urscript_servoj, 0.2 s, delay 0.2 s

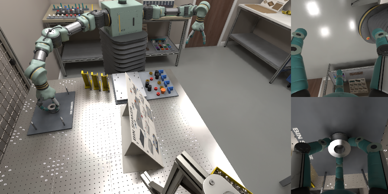R joints 85 70 -100 48 -108 92 -84, 437 -685 42, 1 0 -100, -83 -56 -1, 43, tips 0 -30 146, 26 14 146, -25 15 146. L joints 87 74 -68 104 -140 141 -113, 413 448 215, 0 0 -100, 0 -100 0, 142, tips 0 82 147, 71 -41 147, -71 -41 147. Torso joints 328. Base. Camera 1252 -613 767, -59 43 -69, 54 84 6
servoj([1.4885, 1.2261, -1.7526, 0.8427, -1.8918, 1.6054, -1.4701]) # right
rq_move(178) # right
set_thumb([0.000, -0.030, 0.146]) # right
set_index([0.026, 0.014, 0.146]) # right
set_middle([-0.025, 0.015, 0.146]) # right
servoj([1.5267, 1.2853, -1.1813, 1.8190, -2.4472, 2.4578, -1.9787]) # left
rq_move(0) # left
set_thumb([0.000, 0.082, 0.147]) # left
set_index([0.071, -0.041, 0.147]) # left
set_middle([-0.071, -0.041, 0.147]) # left
set_torso([0.328])
set_base([0.000, 0.000, 0.0000])

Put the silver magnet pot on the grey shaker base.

servoj([1.4683, 1.2190, -1.7469, 0.8293, -1.8773, 1.5874, -1.4711]) # right
rq_move(204) # right
set_thumb([0.000, -0.008, 0.138]) # right
set_index([0.000, -0.002, 0.132]) # right
set_middle([0.001, 0.000, 0.132]) # right
set_base([0.000, 0.000, 0.0002])
